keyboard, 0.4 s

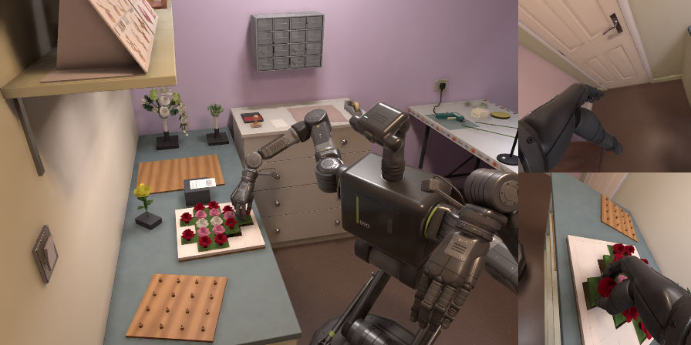R -78 918 1337, -1 100 0, -47 0 -88, 24, tips 15 26 124, 23 63 124, 6 66 124, -10 43 57, -22 41 52. L 303 553 523, 0 100 0, 74 0 67, 96, tips 15 12 123, 21 -106 124, 4 -106 125, -13 -107 122, -28 -104 102. Base. Camera 973, -1 48 88, 100 3 0

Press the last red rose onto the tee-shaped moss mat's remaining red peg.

R> f14 x17 thumb 0 8 -3 index 0 -3 -1 middle 0 -4 -2
